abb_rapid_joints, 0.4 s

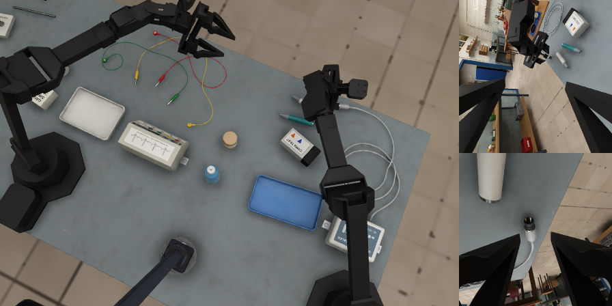R joints 35 58 35 -32 86 114, 605 -224 49, 31 -43 -85, 94 27 21, 34. L joints 23 21 81 70 52 16, 522 105 248, 21 -90 -39, -31 31 -90, 66. Camera 45 -130 1106, 25 12 -96, 43 -90 0
T_ROB_R: MoveAbsJ [34.7,57.8,35.2,-32.0,86.5,113.6], vmax, fine, tool0;
T_ROB_R: g_MoveTo 33.5;
T_ROB_L: MoveAbsJ [23.5,20.9,80.6,70.0,52.0,16.2], vmax, fine, tool0;
T_ROB_L: g_MoveTo 66.0;

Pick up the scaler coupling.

T_ROB_R: MoveAbsJ [33.6,57.1,42.4,-32.3,80.7,115.6], vmax, fine, tool0;
T_ROB_R: g_MoveTo 28.1;
